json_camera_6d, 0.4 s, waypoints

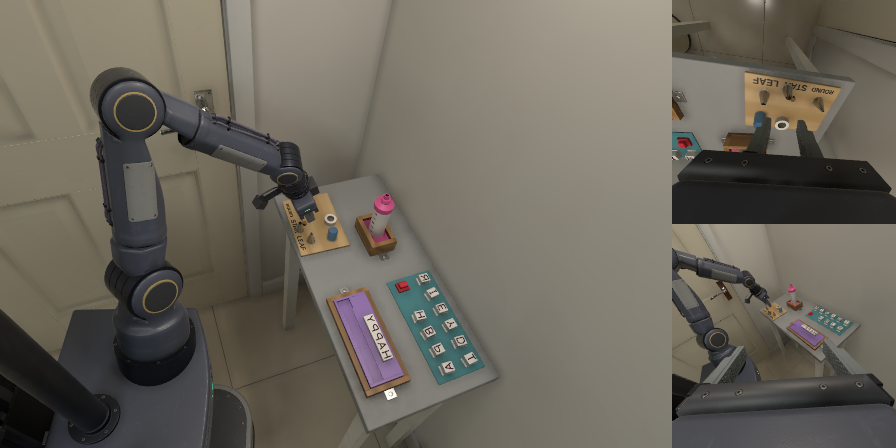R -30 285 473, 9 -40 91, 94 34 5, 110. L -73 -33 1088, 14 40 90, -43 -80 42, 36. Base. Camera 944, 11 -61 -79
{"right": {"position": [-0.030, 0.285, 0.473], "rotation": [0.328, -0.851, -0.410, 0.940, 0.336, 0.054], "gripper": 0.110}, "left": {"position": [-0.073, -0.033, 1.088], "rotation": [-0.893, 0.446, -0.065, -0.430, -0.799, 0.421], "gripper": 0.036}, "base": [0.000, 0.000, 0.000]}

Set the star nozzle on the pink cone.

{"right": {"position": [-0.030, 0.285, 0.473], "rotation": [0.327, -0.851, -0.411, 0.940, 0.336, 0.053], "gripper": 0.110}, "left": {"position": [-0.097, -0.018, 1.107], "rotation": [-0.714, 0.682, -0.157, -0.680, -0.624, 0.384], "gripper": 0.036}, "base": [0.000, 0.000, 0.000]}
